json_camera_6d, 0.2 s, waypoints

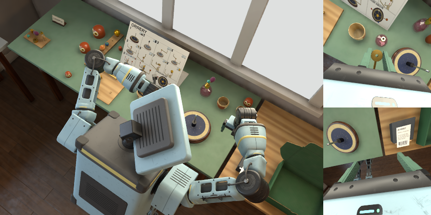R 346 135 1448, -3 48 88, 83 50 -25, 110. L -23 -66 1647, 10 4 99, 96 25 -11, 31. Base. Camera 1635, 2 -47 -88
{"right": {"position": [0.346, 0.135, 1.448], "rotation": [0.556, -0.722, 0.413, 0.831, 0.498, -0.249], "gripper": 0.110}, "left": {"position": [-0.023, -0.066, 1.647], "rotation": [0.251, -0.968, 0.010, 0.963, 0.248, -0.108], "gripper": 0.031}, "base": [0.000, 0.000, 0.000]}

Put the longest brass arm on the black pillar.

{"right": {"position": [0.346, 0.135, 1.447], "rotation": [0.555, -0.729, 0.401, 0.832, 0.497, -0.248], "gripper": 0.110}, "left": {"position": [0.071, -0.022, 1.620], "rotation": [0.467, -0.884, -0.033, 0.857, 0.461, -0.228], "gripper": 0.000}, "base": [0.000, 0.000, 0.000]}
